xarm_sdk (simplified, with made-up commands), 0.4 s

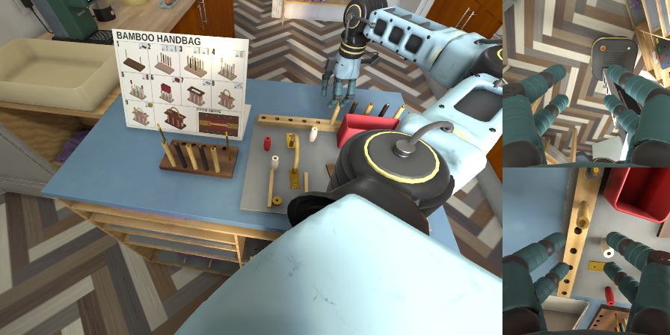R 266 -653 142, 1 2 -100, -73 68 1, 39, tips 18 -28 131, 19 28 131, -19 28 131, -19 -28 131. L 343 278 370, 0 0 -100, 0 -100 0, 40, tips 19 28 131, 19 -28 131, -19 -28 131, -19 28 131. Base. Head -51 54. Camera 98 -58 567, 37 -45 -81, -77 -63 0
right.set_servo_cartesian([265.7, -652.8, 142.2, 179.6, 1.5, -133.2])
right.set_gripper_position(299)
right.move_thumb(18.4, -27.9, 131.2)
right.move_index(18.6, 27.6, 131.0)
right.move_middle(-18.6, 27.7, 130.8)
right.move_ring(-18.6, -27.9, 130.9)
left.set_servo_cartesian([342.7, 278.1, 370.4, -179.9, -0.1, 0.1])
left.set_gripper_position(305)
left.move_thumb(18.6, 28.2, 131.1)
left.move_index(18.6, -28.1, 131.1)
left.move_middle(-18.6, -28.1, 131.1)
left.move_ring(-18.6, 28.2, 131.1)
base.move(0.0, 0.0, 0.0)
head.move(-50.6, 54.1)

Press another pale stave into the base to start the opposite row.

right.set_servo_cartesian([260.9, -666.3, 140.6, 180.0, 0.9, -136.4])
right.set_gripper_position(300)
right.move_thumb(18.4, -28.3, 131.2)
right.move_index(18.6, 28.5, 130.9)
right.move_middle(-18.6, 27.2, 131.0)
right.move_ring(-18.6, -28.0, 130.8)
left.set_servo_cartesian([342.8, 278.4, 370.1, -179.9, 0.0, 0.1])
left.set_gripper_position(306)
left.move_thumb(18.6, 27.6, 131.3)
left.move_index(18.6, -27.6, 131.6)
left.move_middle(-18.6, -27.6, 131.6)
left.move_ring(-18.6, 27.6, 131.5)
base.move(0.1, 0.0, 0.0)
